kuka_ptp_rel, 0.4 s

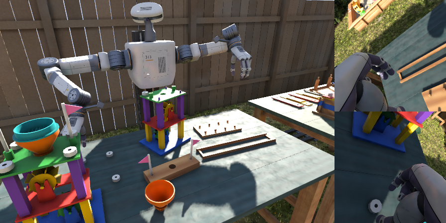R joints 112 92 -130 117 44 -57 73, 459 -480 73, 0 1 -100, 87 -50 -1, 32, tips 15 14 124, 15 79 126, 6 44 74, -10 41 66, -21 39 59. L joints 123 77 -102 124 81 -78 48, 479 320 302, 0 0 -100, -100 0 0, 60, tips 15 -9 124, 24 -84 125, 6 -84 125, -10 -40 66, -22 -40 59. Torso joints 590. Base. Camera 1243 -389 529, -85 34 -40, 39 92 -4

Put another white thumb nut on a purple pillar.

R: PTP_REL {A1 -1.06, A2 -0.55, A3 -0.55, A4 -0.72, A5 -1.04, A6 1.33, A7 1.17}
L: GRIP(59.9)
